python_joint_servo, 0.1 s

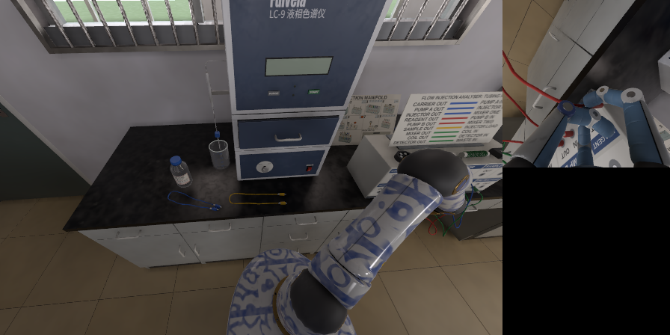R joints 52 47 -22 92 60 55 -118, 378 -448 67, 49 10 -87, 85 14 50, 13, tips 0 28 100, 8 0 126, -8 0 126. Torso joints 544. Base. Head -5 47. Camera 19 144 749, 68 -6 -73, -9 -100 0
arm.servo_j([0.909, 0.824, -0.388, 1.605, 1.055, 0.957, -2.064])
arm.gripper.move(0.013)
arm.move_thumb(0.000, 0.028, 0.100)
arm.move_index(0.008, 0.000, 0.126)
arm.move_middle(-0.008, 0.000, 0.126)
torso.move(0.544)
base.move(0.000, 0.000, 0.000)
head.move(-0.086, 0.821)

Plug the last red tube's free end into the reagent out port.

arm.servo_j([0.908, 0.856, -0.428, 1.540, 1.129, 0.937, -1.953])
arm.gripper.move(0.012)
arm.move_thumb(0.000, 0.028, 0.101)
arm.move_index(-0.007, 0.000, 0.115)
arm.move_middle(0.007, 0.000, 0.116)
